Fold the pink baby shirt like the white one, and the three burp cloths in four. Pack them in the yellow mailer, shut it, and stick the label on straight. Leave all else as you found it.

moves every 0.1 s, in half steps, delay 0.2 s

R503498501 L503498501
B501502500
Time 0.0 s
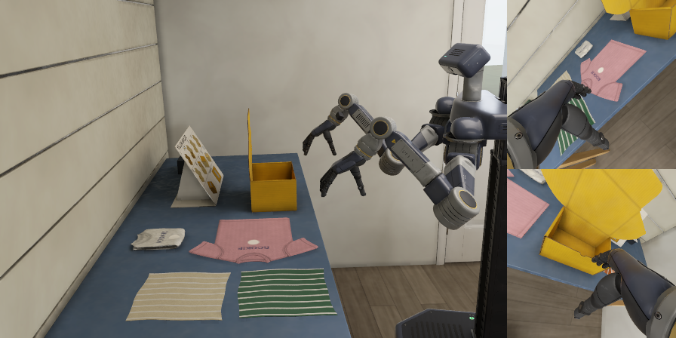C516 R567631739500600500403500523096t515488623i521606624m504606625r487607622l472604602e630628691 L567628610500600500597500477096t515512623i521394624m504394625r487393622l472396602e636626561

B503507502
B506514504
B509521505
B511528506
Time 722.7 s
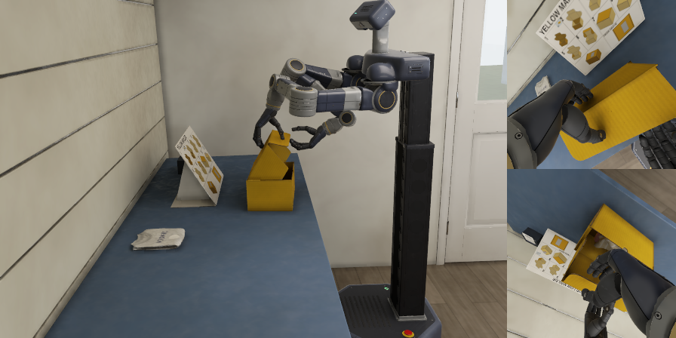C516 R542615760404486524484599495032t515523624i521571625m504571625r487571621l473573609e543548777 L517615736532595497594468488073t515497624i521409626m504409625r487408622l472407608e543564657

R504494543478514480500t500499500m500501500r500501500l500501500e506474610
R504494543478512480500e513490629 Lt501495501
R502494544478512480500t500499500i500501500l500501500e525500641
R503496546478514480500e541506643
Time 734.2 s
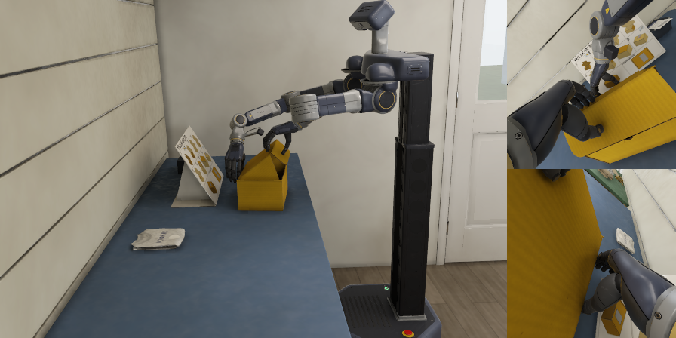C516 R483654746503600499481500402084t514497624i520597626m504596626r487597621l473594607e547588815 L521625735471596504595529488049t515487624i522422625m504423626r488422622l472425609e543569655

R518500496 Lt501498500i499499500
R518500496500496500500i503499500 Lt501496500
R518500496t501500501
R518500496500496500500i504500500 Lt500494500
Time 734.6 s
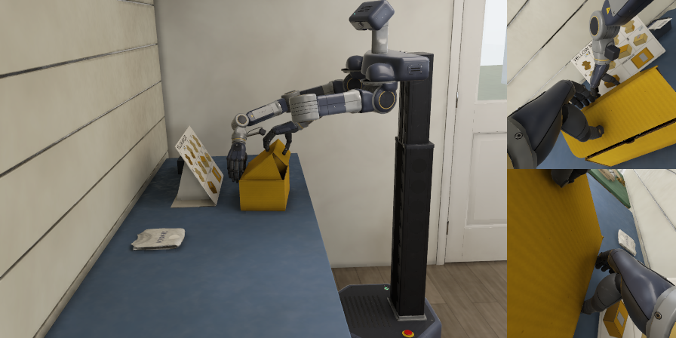C516 R485654746503600499482500402084t514497624i519596625m504596626r487597621l473594607e547588817 L521625735471596504595529488053t515489624i521421625m504421626r488420622l472419609e543569655

R516500499 Lt500493500
R518500498500494500500t502501500 Lt499492500
R518500496t501503501i501497501m500499500 Lt499491500
Rt500510501i501493501m500497500 Lt499491500
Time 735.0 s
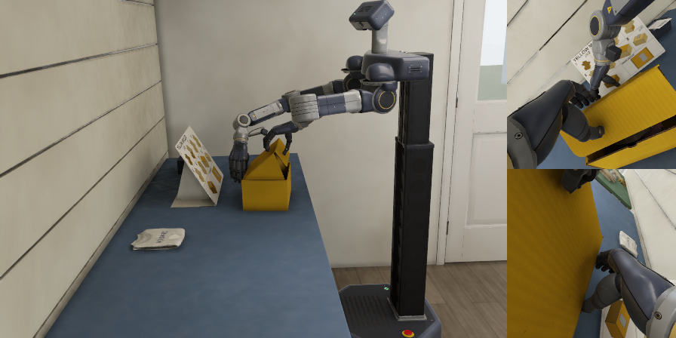C516 R488654745503600500483500401085t515497625i520597625m504596626r487597621l473594607e548588818 L521625735472596504595529488053t516489624i521421625m504421626r488420622l472419609e544569655

Rt500516501i500490501m500495500
Rt500515501 Lt499492499
R508500499t500507500i501495501m500498500
Rt500497500i502500501m500501500
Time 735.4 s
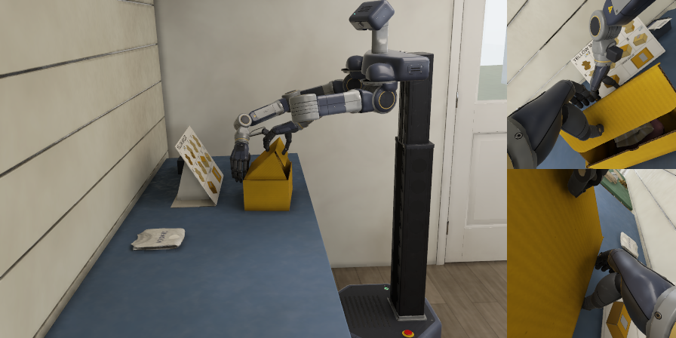C516 R489654745503600499484500401068t515509626i519592626m504593625r487597621l473594607e548588818 L521625735472596504595529488050t516486625i521421625m504421626r488420622l472419609e544569655

R511500501500496500500t500492499i502502500m500503500
R513500500t500491499 Lt498496500
R515500499t500493499i502501500 Lt498497500
R516500499500494500500t500491499i502504500m500502500
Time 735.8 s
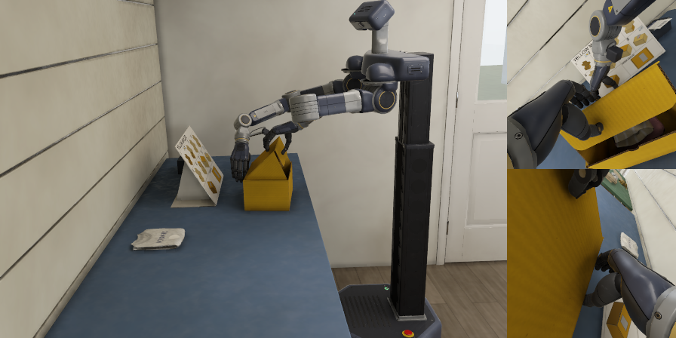C516 R489654745503600499485500401071t515508626i518593626m504594626r487597621l473594607e548588819 L521625735472596504595529488047t516483624i521421625m504421626r488420622l472419609e544569655

R516500499i503504500 Lt498497500
R516500497
R516500497500496500500
R516500497i504500500
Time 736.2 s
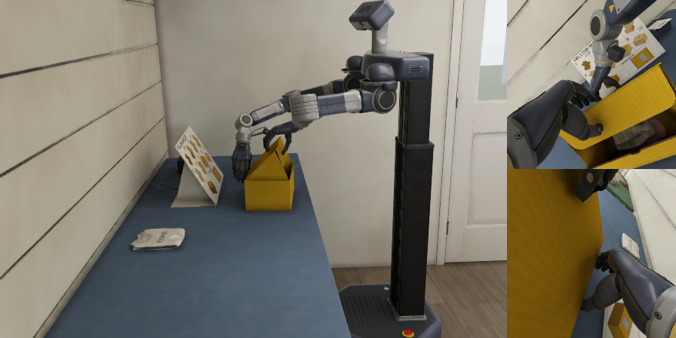C516 R491654745503600500486500401083t515498625i518598625m504596626r487597621l473594607e548589820 L521625736472596504595529488049t515485624i521421625m504421626r488420622l472419609e543569655

Ri505499500l499503499
hold
R509498497500496500500i505498501l499503499
Ri505498501 Lt499496499
